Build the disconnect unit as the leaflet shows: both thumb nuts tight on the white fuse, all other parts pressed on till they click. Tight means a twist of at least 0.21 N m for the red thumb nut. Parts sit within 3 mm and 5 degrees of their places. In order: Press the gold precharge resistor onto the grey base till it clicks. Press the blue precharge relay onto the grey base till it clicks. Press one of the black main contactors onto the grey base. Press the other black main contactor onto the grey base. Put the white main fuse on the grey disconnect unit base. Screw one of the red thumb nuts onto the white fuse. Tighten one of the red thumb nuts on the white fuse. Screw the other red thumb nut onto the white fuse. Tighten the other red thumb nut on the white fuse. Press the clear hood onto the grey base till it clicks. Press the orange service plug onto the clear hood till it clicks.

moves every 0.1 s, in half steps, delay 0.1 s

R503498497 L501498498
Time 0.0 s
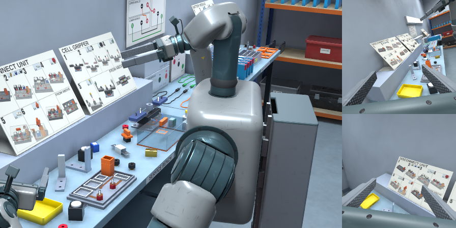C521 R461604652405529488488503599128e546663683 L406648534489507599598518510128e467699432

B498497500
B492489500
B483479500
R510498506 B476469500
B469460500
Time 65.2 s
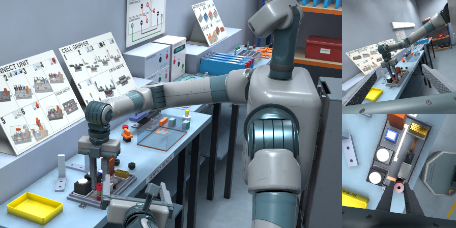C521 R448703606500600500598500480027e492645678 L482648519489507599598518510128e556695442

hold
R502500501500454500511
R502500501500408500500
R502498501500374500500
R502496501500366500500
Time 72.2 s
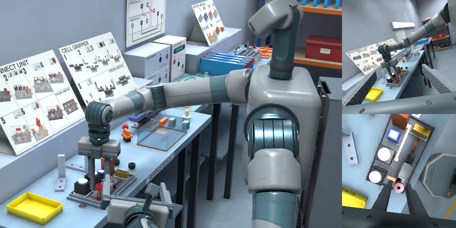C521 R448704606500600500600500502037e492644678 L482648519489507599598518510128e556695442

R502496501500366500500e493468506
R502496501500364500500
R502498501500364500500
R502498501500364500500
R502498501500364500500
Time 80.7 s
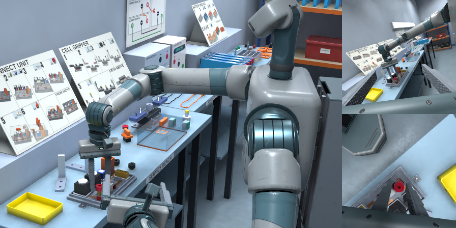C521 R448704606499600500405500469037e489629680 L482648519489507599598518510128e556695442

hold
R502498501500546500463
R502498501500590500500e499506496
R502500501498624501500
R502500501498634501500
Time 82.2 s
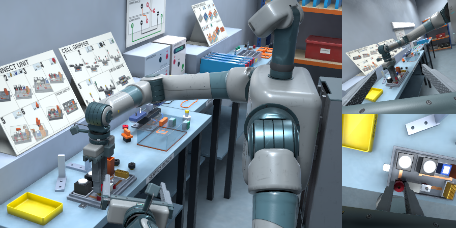C521 R448704606500600500546500589026e490637680 L482648519489507599598518510128e556695442

R501500504500590500500
R501500504501548502500
hold
hold
hold
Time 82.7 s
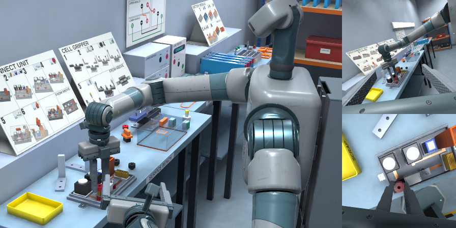C521 R448704606500600500582500557027e491640679 L482648519489507599598518510128e556695442

R503500503500520500500
R503500503500534500500
R503500503500532500500
hold
R502500501500508500500
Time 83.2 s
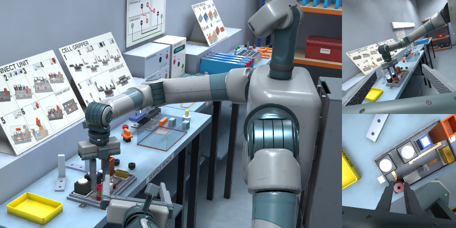C521 R448704606500600500590500544027e491641679 L482648519489507599598518510128e556695442

hold
hold
R502500501500518500500
R502500501500534500500
R502498501500532500500
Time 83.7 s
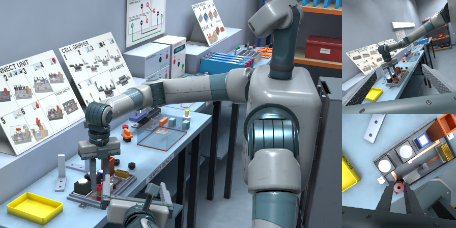C521 R448704606500600500593500536027e491641679 L482648519489507599598518510128e556695442

hold
R503498503
hold
hold
R503498503500520500500
R502498501500534500500
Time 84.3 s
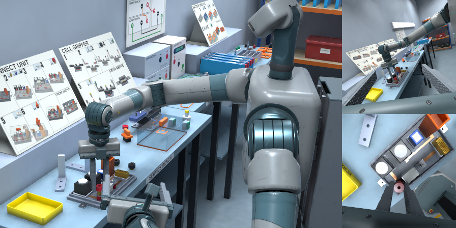C521 R448704606500600500596500528027e491642679 L482648519489507599598518510128e556695442

R502498501500532500500
hold
hold
hold
hold
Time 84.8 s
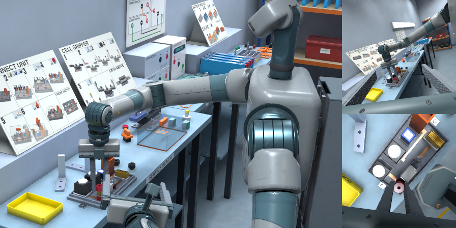C521 R448704606500600501599500513026e491643679 L482648519489507599598518510128e556695442

R502498501498528501500
R502498501498550501500
R502498501500548500500
hold
hold
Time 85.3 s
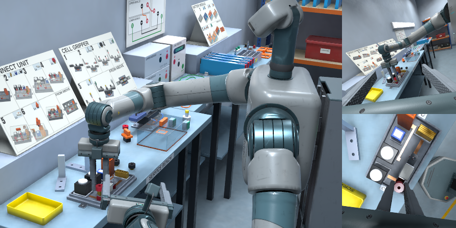C521 R448704606500600500600500492026e492644679 L482648519489507599598518510128e556695442

hold
hold
R503498503500504500520
hold
hold
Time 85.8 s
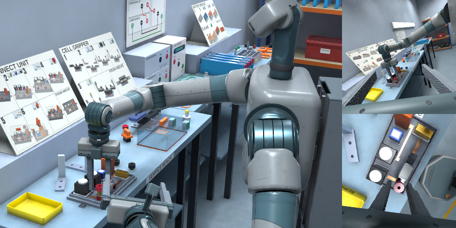C521 R448704606500600500599500489045e492644678 L482648519489507599598518510128e556695442

hold
R502482501
R502448501
R503416510
R503396526
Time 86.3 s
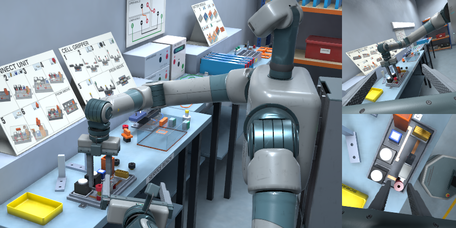C521 R448697606500600500599500488045e491641679 L482648519489507599598518510128e556695442

R505410557500488500500
R508442591500466500500
R509474618500438500500
R511492630500412500500e560454598
R511498630500396500500e563444595
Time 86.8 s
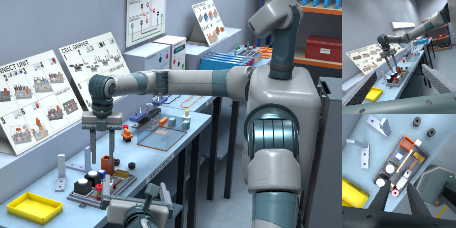C521 R449685622500600500599500512045e495634689 L482648519489507599598518510128e556695442

R510498628500390500500e563436586
R511498623499388498500e565450578
R509498624500390500500
R509498624500390500500
R509498624500390500500
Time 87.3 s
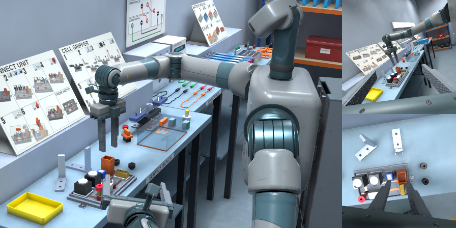C521 R450685652500600500552500586045e512622711 L482648519489507599598518510128e556695442

R509498624502390499500
R510498622502392499500
R510498620500392500500
R509498618500394500500
R509500618501394502500
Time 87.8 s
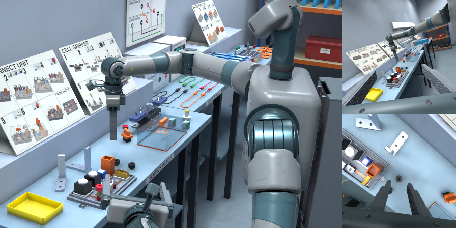C521 R452685679500600500473501596045e526621721 L482648519489507599598518510128e556695442

R509500618501394502500e545488527
R509498618501394502500
R509496618502394499500
R509498618502396499500
R509498616502396499500
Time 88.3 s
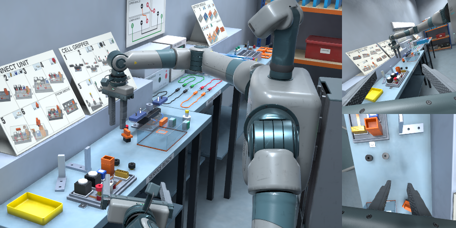C521 R453685702500600500416500555045e534619726 L482648519489507599598518510128e556695442

R508498614501396502500
R508498614501398502500
R508498612502398501500
R508498612502400501500
R509498609502400501500
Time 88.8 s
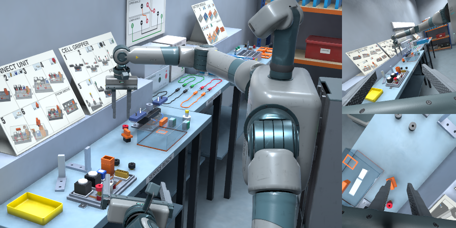C521 R455686730500600499404500474045e540619729 L482648519489507599598518510128e556695442

R509498609502402499500
R509502609502408499500
R508510614502420499500
R507534602502440501500
R505572571502466501500
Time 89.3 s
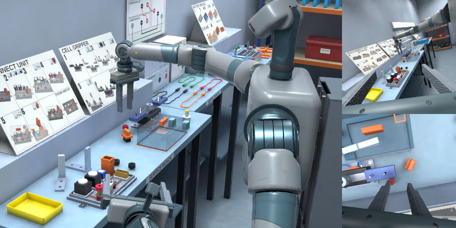C521 R456687752500600499436499424045e538619728 L482648519489507599598518510128e556695442

R504596538
R502598514
R501574502
R501540498
hold
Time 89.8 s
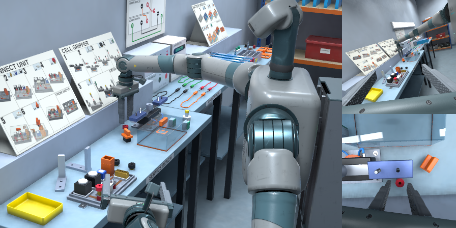C521 R456705759500600499444500417045e534627725 L482648520489507599598518510128e556695442

hold
hold
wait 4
R501496496
hold
hold
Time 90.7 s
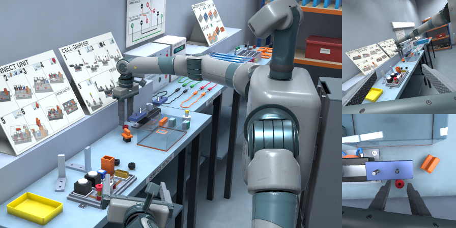C521 R456706759500600500443500418045e534627725 L482648520489507599598518510128e556695442

hold
R501512498
R501524498500498500500
R503532497
R501528498
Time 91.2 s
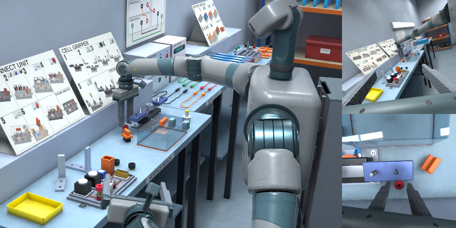C521 R456709758500600500444500417045e533629724 L482648520489507599598518510128e556695442

R501518498
hold
hold
hold
R502498499500500500460
R502498499500500500460
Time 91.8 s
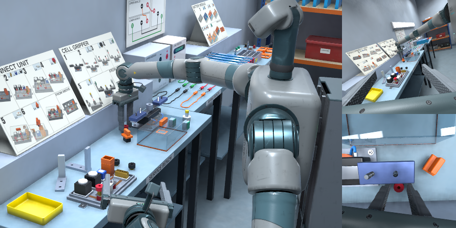C521 R456712758500600500444500417045e533630724 L482648519489507599598518510128e556695442

R502498499500500500460
hold
R501492498
R501464498
R501428498
R503394497500492500500
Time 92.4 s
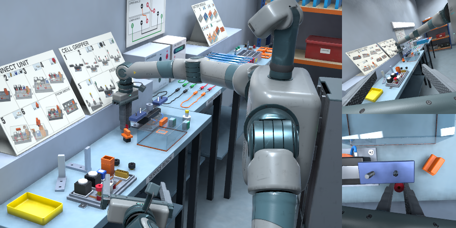C521 R456709758500600500444500417026e534628725 L482648520489507599598518510128e556695442

R503376489500484500500
R504378468500474500500
R502392439500470500500
R501424406500466500500
R503454383499466498500
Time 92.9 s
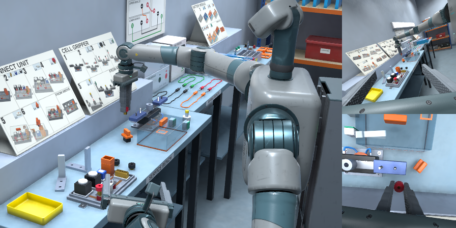C521 R456685752499600500457500410026e539618728 L482648520489507599598518510128e556695442

R503480368499464498500
R502492365498466499500e507494502
R502498363498466499500e498496499
R502500363498466499500
R501500361498464499500
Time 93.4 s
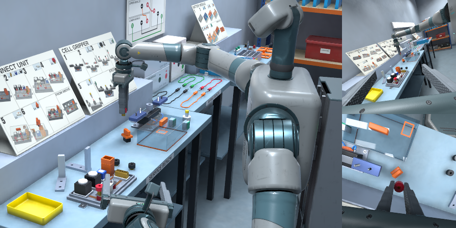C521 R456681725500600501482501402026e541617729 L482648520489507599598518510128e556695442

R501500361498464499500
R501500361498464499500
R504500362498466501500
R502500363498466501500
R502500365498466501500
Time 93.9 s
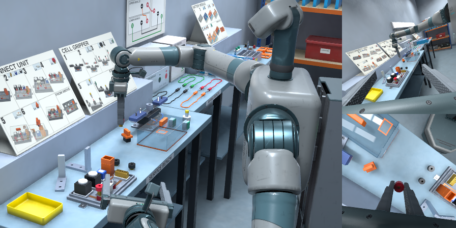C521 R456681695500600501509501400026e534618726 L482648519489507599598518510128e556695442

R502498365498466499500
R502498365499466498500
R502498365500466500500e430502455
R502498365500464500500e426498450
R502498365498464501500
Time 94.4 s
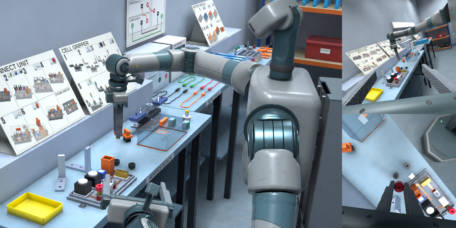C521 R456681668500600501531501405026e524619720 L482648519489507599598518510128e556695442

R502500365498466501500
R503502367498466501500
R502510369498466501500
R503538383499466498500
R503564404500466500500
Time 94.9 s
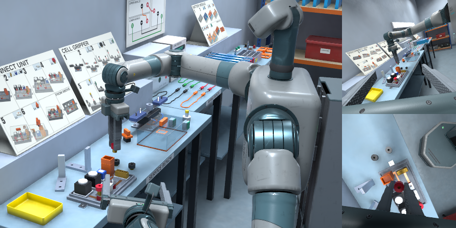C521 R456683636500600500557501418026e505621704 L482648519489507599598518510128e556695442

R503580437498472501500
R502574468498480501500
R503550489
hold
R502506501
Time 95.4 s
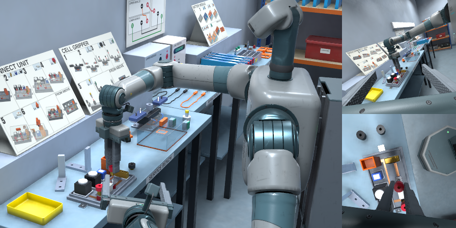C521 R457697625501600500570500429026e501629698 L482648519489507599598518510128e556695442

hold
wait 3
R503498503
hold
R503498503
hold
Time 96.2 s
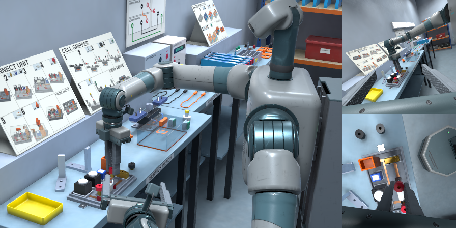C521 R457698626500600500570500429026e501629698 L482648519489507599598518510128e556695442

hold
R501504502
R501510502
R502516501
R502518501
R502520501
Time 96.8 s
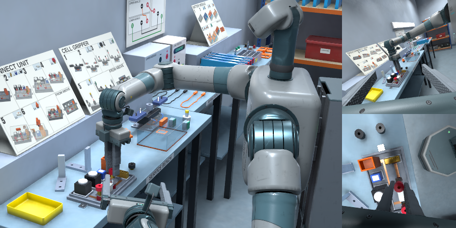C521 R456700626500600500570500429026e501630698 L482648519489507599598518510128e556695442

R502520501
R502516501501500502500
hold
hold
hold
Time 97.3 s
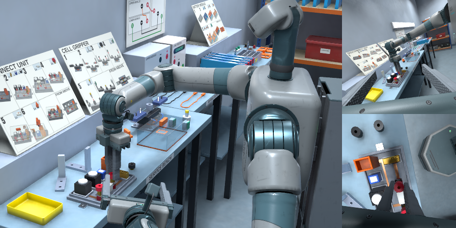C521 R457703626500600500570500429026e501632698 L482648519489507599598518510128e556695442

R501502504500546500500
R501502504500592500500
R501500502500626500500e501510498
R501500502500634500500
R501500504500636500500
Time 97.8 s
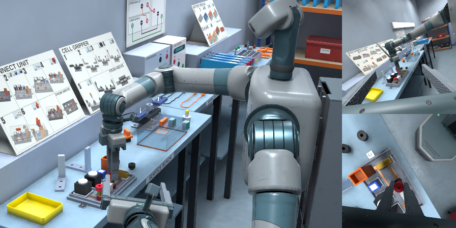C521 R457703626500600500525500403025e502634698 L482648519489507599598518510128e556695442

R501500504500638500500
R501500504500638500500
R501500504500638500500
R501500504500638500500
R501500504501638502500
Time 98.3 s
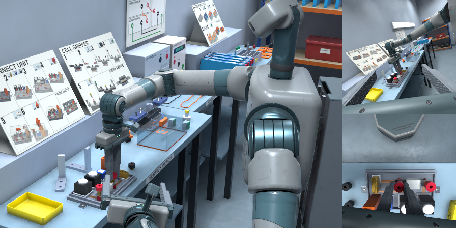C521 R457703625500600500431500428025e502638697 L482648519489507599598518510128e556695442

R501500504501638502500
R501500504501638502500
R501500504500638500500
R501500504500638500500
R503500503501638502500
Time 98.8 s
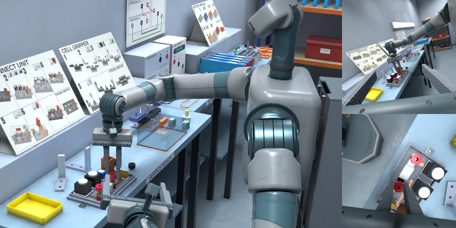C521 R456703625500600500403500522025e503643696 L482648519489507599598518510128e556695442

R503500503501638502500
R503500503501638502500
R503500503500638500500
R503500503500638500500
R503500503500638500500
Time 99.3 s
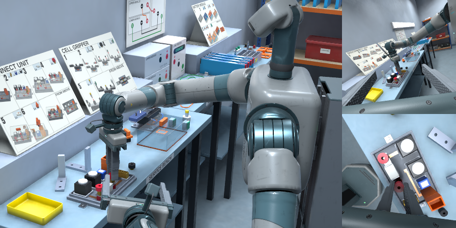C521 R456703626500600500459500591025e504647695 L482648519489507599598518510128e556695442

R503500503500636500500
R503500503500636500500
R503500503500636500500
R503500503500636500500
R503500503500636500500e503526489
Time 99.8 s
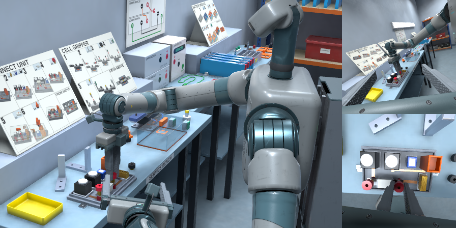C521 R456703626500600500566500575025e506655693 L482648519489507599598518510128e556695442

R503500503500636500500
R503500503500636500500
R502498501500630500500
R502498501500592500500
hold
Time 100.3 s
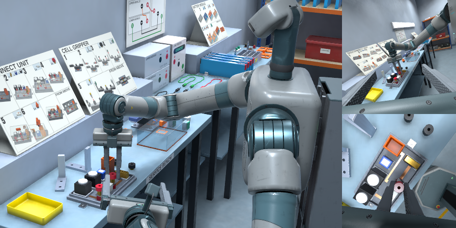C521 R456703626500600500599500485025e507661690 L482648519489507599598518510128e556695442

hold
hold
hold
R502498501500454500512e490448524
R502498501500408500500e482406540
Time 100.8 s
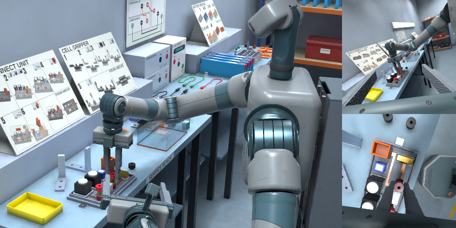C521 R456703626500600500596500474025e507661689 L482648519489507599598518510128e556695442

R501498504500376500500e480396541
R503498503500366500500
R502498501500364500500
R502498501500364500500
R502498501500364500500
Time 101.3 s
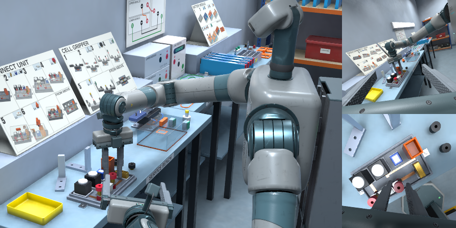C521 R456703626500600500584500554037e504646696 L482648519489507599598518510128e556695442

R502498501498364501500
R502498501500364500500
R502498501500364500500
R502498499500364500500
R502498499500364500500e495474504
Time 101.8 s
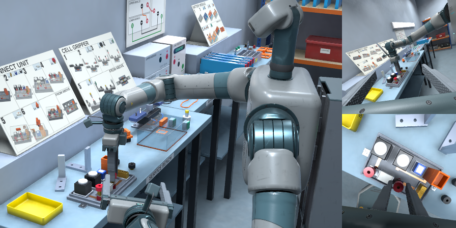C521 R456703626500600500488500599037e503640697 L482648519489507599598518510128e556695442

R502498501500364500500
R501498502500364500500
R502498501500364500500
R502498501500364500500
R502498501500364500500
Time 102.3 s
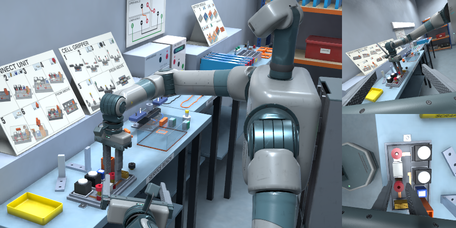C521 R456703626499600500409499541037e502635698 L482648519489507599598518510128e556695442

R502498501500364500500
R502498501500364500500
R502498501500364500500
R502498501500364500500
R502498501500364500500e493478496
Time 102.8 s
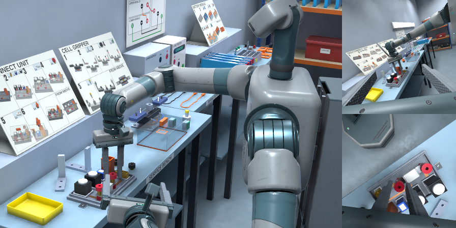C521 R457703626499600500418499443037e502632698 L482648519489507599598518510128e556695442

R501498502500364500500
R502498501502364499500
R502500499500364500500
R502498499500364500500
R502498501500364500500
